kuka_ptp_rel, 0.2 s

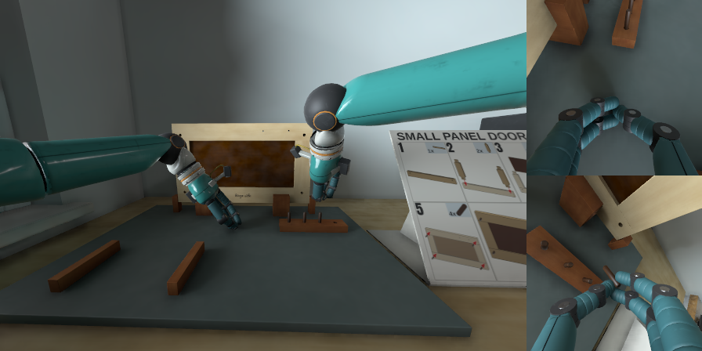R joints 88 40 -76 85 48 -80 108, 640 -132 112, 62 -21 -76, 56 -56 61, 0, tips 0 -7 144, 12 10 147, -12 2 144. L joints 67 32 -35 54 83 -76 31, 623 102 34, 12 -57 -81, -98 -19 -2, 0, tips 0 7 144, 12 -2 146, -12 -1 142. Torso joints 483. Base. Head 3 10. Camera 200 4 236, 98 5 -18, 5 -100 0

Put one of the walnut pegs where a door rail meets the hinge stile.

R: PTP_REL {A1 -1.02, A2 -1.32, A3 0.79, A4 -0.49, A5 -2.52, A6 0.64, A7 8.46}
R: GRIP(0.5)
L: PTP_REL {A1 -0.02, A2 -0.09, A3 -0.03, A4 -0.19, A5 0.01, A6 0.03, A7 -0.10}
